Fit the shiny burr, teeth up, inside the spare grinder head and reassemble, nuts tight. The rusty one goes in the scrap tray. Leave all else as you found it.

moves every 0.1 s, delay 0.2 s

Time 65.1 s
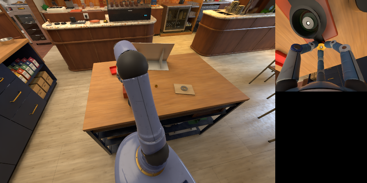C548 R473630390500600500438500421019t500483646i515510646m485507646e495546315 E470548

R499499499500468500500
R500499499500488500500
Rt500511495i487491493m512496494
Rt500512494i486490491m514495493
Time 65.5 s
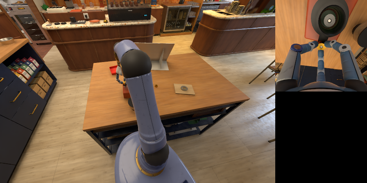C548 R473629390500600500490500400019t500483646i515510646m485508646e496546315 E470548

Rt500510496i488492494m511496495
R500499499500503500500t500503498i496497498m504498498
R500499499500507500500t500499500i501500500m499500500
R500500499500514500500t500499500i501501500m499501500
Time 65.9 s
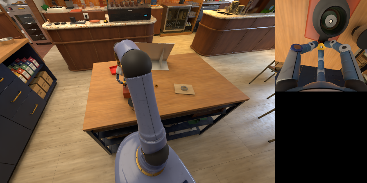C548 R473629390500600500491500400020t500482646i516510646m485508646e497546315 E470548

R500500500500522500500t500499500i501501500m498501500
R500500500500536500500t500498500i501502500m498501500
R500500500500547500500
R501500500499551500500
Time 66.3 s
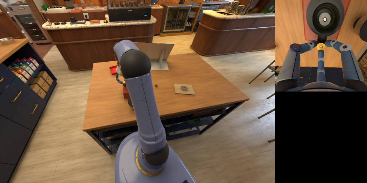C548 R473629390500600500466500406024t500480647i518510647m483509646e496546315 E470548

R501499500499552500500
R501499500500552500500t500499500i501500500m499501500
R500499500500553500500
R500500501500552500500m499501500e488502497
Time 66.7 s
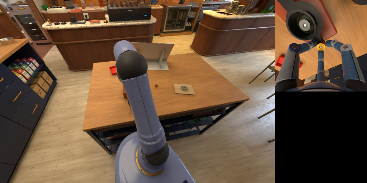C548 R474629390500600500407500463027t500478647i518511647m482510646e493546313 E470548

R501500501500552500500
R500500500500552500500m499501500
R501500500499553500500
R501500500499553500500
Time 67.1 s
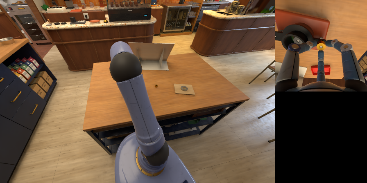C548 R474629390500600500408499539028t500478647i519511647m481511646e488547312 E470548

R501499500500552499500
R500499500500552499500
R500500501500549500500e488505498
R500500501500530500500
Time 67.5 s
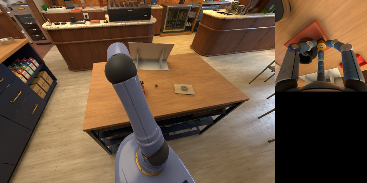C548 R474629390500600500453500588029t500478647i519511647m480511646e485548312 E470548

R500499500500511500500
hold
hold
hold
